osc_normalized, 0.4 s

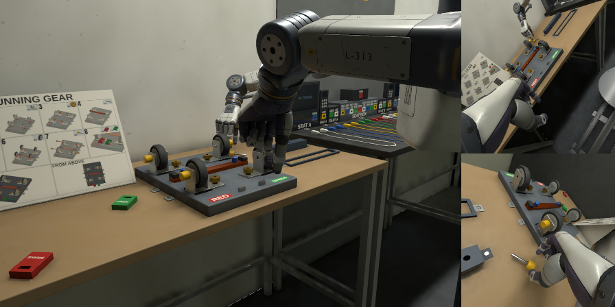R 624 -332 873, 0 0 -100, 11 99 0, 23, tips 14 21 124, 15 73 126, 6 44 74, -10 41 65, -22 39 60. L 401 295 990, 0 0 -100, -47 88 0, 15, tips 15 -26 124, 15 -68 125, 6 -43 74, -10 -40 66, -21 -39 60. Base. Camera 328 891 1164, 23 -94 -25, -97 -24 -2

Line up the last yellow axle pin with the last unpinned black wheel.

[0.025, -0.005, -0.021, 0.000, 0.000, 0.000, 0.57, 0.000, 0.008, 0.006, 0.000, -0.007, 0.003, 0.000, 0.000, 0.000, 0.000, 0.000, 0.000, 0.000, 0.000, 0.000, 0.000, 0.000, 0.000, 0.000, 0.000, 0.000, 0.69, 0.000, 0.000, 0.000, 0.000, 0.000, 0.000, 0.000, 0.000, 0.000, 0.000, 0.000, 0.000, 0.000, 0.000, 0.000, 0.000, 0.000, 0.000]
